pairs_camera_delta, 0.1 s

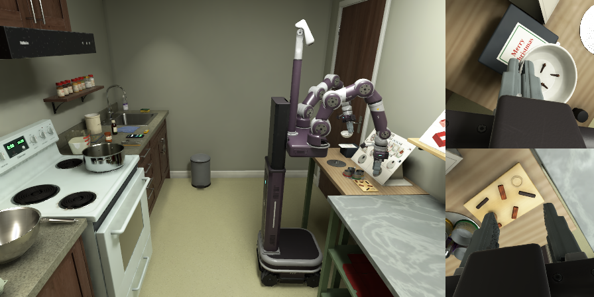R 876 123 1585, 1 94 35, -41 32 -85, 54. L 984 -134 2126, 12 99 -12, -93 7 -37, 5. Base. Camera 808, 0 -94 -35

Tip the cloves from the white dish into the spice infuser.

R: position x=+0 y=+0 z=+0 rotation rx=+0.1 ry=+0.0 rz=+0.0 | L: position x=-23 y=+8 z=-18 rotation rx=+1.9 ry=+9.1 rz=+2.8 grip=-5 | base forward=+0 left=+0 turn_left=+0.0
